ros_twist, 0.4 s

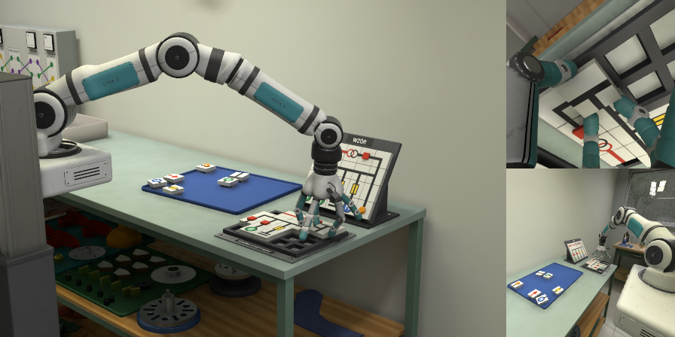R 526 -487 903, -1 7 -100, -1 100 7, 51, tips 0 -35 147, 116 -38 125, 20 27 147, -19 27 146, -111 -36 130. Base. Camera -881 -1652 1574, 68 68 -27, 71 -71 -1

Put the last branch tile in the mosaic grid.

twist: {linear: {x: 0.000, y: 0.000, z: 0.000}, angular: {x: 0.00, y: 0.00, z: 0.00}}
gripper: {position: 0.057}
thumb: {thumb_x: 0.000, thumb_y: -0.009, thumb_z: -0.001}
index: {index_x: 0.000, index_y: 0.000, index_z: 0.000}
middle: {middle_x: 0.005, middle_y: 0.009, middle_z: 0.000}
ring: {ring_x: -0.004, ring_y: 0.007, ring_z: -0.001}
little: {little_x: 0.004, little_y: 0.000, little_z: -0.001}
cmd_vel: {linear: {x: 0.000, y: 0.000}, angular: {z: 0.000}}
